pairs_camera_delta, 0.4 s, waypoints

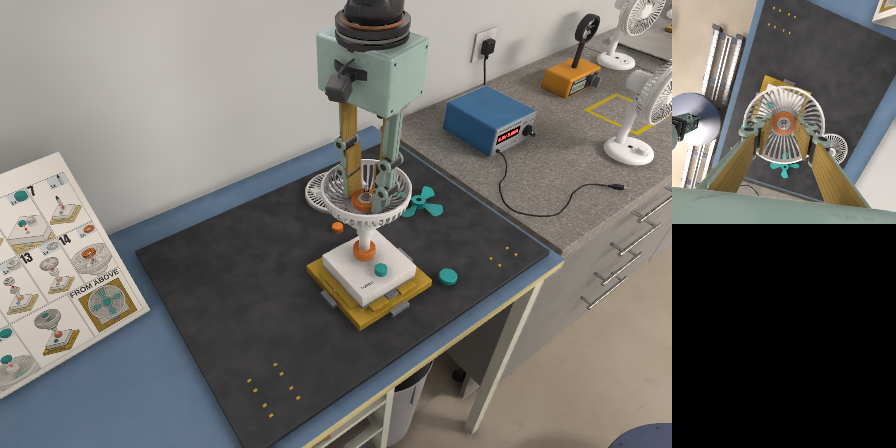R 47 -55 739, 2 72 69, -74 -45 49, 44. Camera 689, -2 -72 -69

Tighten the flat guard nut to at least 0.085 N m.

position x=+0 y=+0 z=+0 rotation rx=+0.7 ry=+27.7 rz=+26.6 grip=-3
